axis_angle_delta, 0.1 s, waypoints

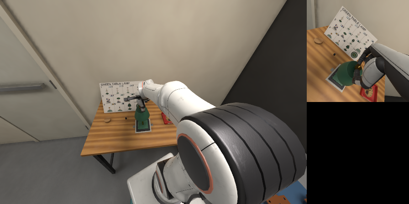R 524 -67 241, 0 1 -100, 98 -22 0, 9, tips 24 44 154, 26 85 156, 9 64 89, -14 60 80, -31 59 72. Camera 13 116 797, 64 -36 -68, -49 -87 0

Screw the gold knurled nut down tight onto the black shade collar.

position: -0.1 0.1 0.0; rotation: -0.01 0.01 -1.00 16.0; gripper: 0.0; thumb: 0.2 1.2 -0.5; index: 0.2 -1.4 -0.6; middle: 0.0 -0.1 0.1; ring: 0.0 0.1 -0.1; little: 0.1 -0.1 0.1
